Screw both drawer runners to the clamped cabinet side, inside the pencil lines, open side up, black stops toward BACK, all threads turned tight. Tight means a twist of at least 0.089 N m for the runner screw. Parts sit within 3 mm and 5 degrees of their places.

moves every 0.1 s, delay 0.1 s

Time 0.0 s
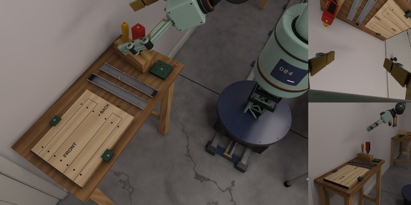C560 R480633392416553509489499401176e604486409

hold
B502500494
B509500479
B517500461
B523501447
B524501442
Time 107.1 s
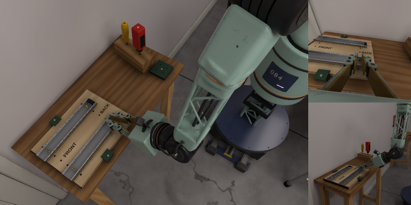C560 R463713351426550545553501585016e550557334

R500504501
R498505501
R496504502
R495504503
R495504503
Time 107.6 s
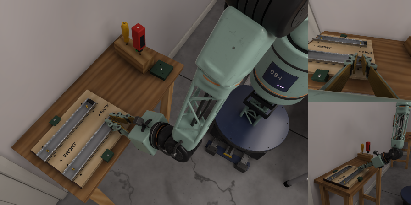C560 R462714352427551545553501585016e549558334

hold
hold
R500499500
hold
hold
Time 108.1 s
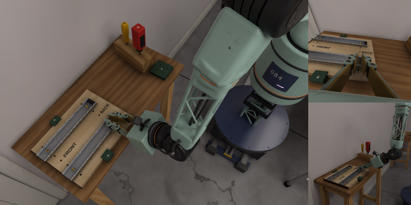C560 R461715352426551545553501585016e547559335

hold
R500500500500500500492
hold
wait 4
R501500500
R501500499
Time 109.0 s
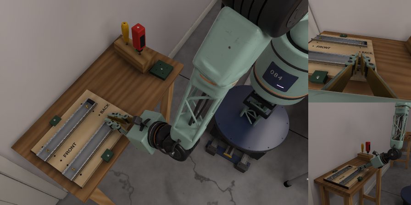C560 R461715352426551545553501585008e547559335

R502500499
R502500499
hold
hold
hold
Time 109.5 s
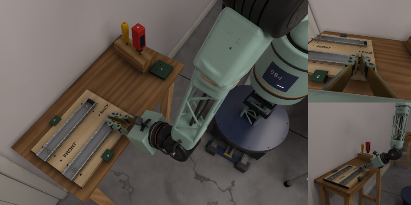C560 R461715352426551545553502585008e548559335

R502501499
R503501498
hold
R502500499
hold
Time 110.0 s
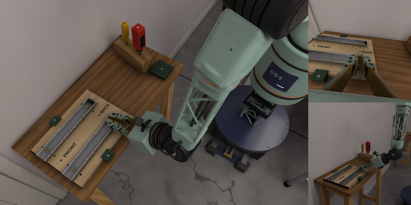C560 R461715352426550545553502585008e548559334

hold
R500500500500500500500
hold
hold
hold
R500500500500500500506
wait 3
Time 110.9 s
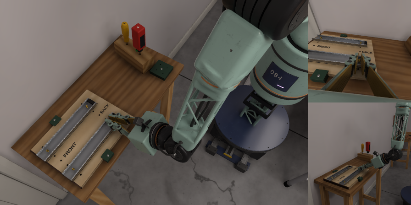C560 R461715352426550545553502585014e548559334

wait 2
R504492498
R507482496499500499540
R511468500497501495540
R511460506494502492540
R511454514492502490540
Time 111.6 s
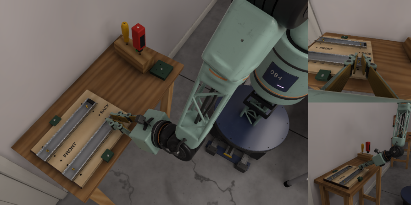C560 R464709351427552544553502585015e552551336

R510454518492502489538
R509455523491503488500
R509455527491504487500
R509454531491504487500
R509456534491503487500
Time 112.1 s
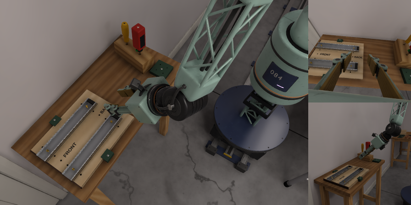C560 R469685360440570538556504583064e563521359

R510459537491503487500
R510463539491503488500
R509466540491503488500
R510470542491503488500
R510474545491504488500
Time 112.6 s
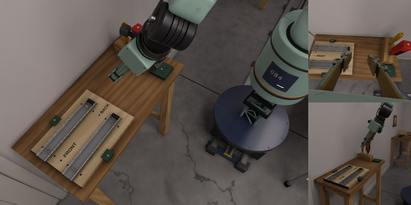C560 R474665379457586528560504580064e575499387

R510478547491504488500
R511482551491503487500
R512488555491503487500
R513495559491503486500
R513504561491503486500
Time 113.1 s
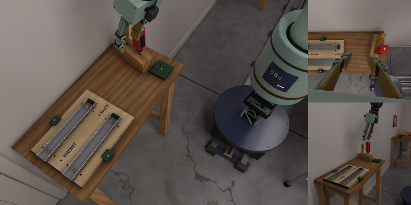C560 R480655403477596515565503576064e581491410

R513512558490503486500
R512516549492503488500
R508514537494503491500
R505509520498502495500
R502504508
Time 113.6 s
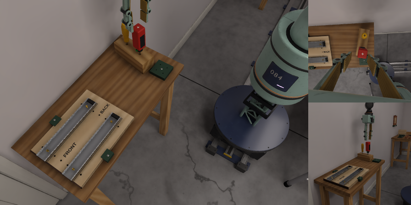C560 R485659430498600500568502573064e573494429

hold
hold
hold
hold
R499514500500499499500
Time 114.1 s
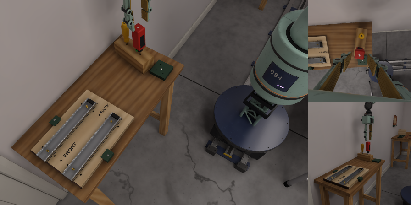C560 R486660432499600500569500572064e572495430

R499529499
R499540499
R500540499
R500539500
R500540500
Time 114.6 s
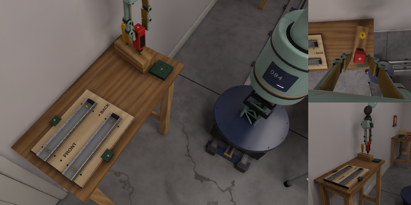C560 R486674432501600500568499573064e563501430

R500530500
R501521500
R501512500
R500509500
hold
